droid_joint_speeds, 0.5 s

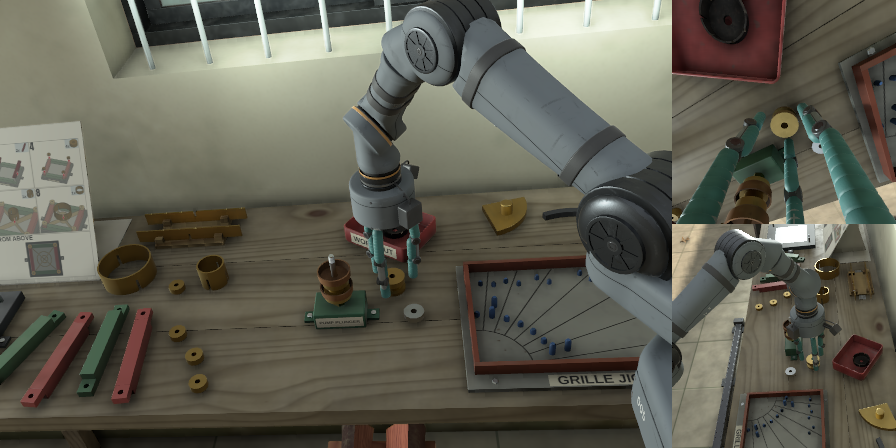R joints 59 -10 59 86 -11 40 -164, 419 -460 851, 0 0 -100, -97 -24 0, 59. Torso joints 822. Camera 349 396 1626, 14 -79 -60, -99 -7 -13

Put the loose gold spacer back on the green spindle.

[0.00, 0.00, 0.00, 0.00, 0.00, 0.00, 0.00, 0.71, 0.000]
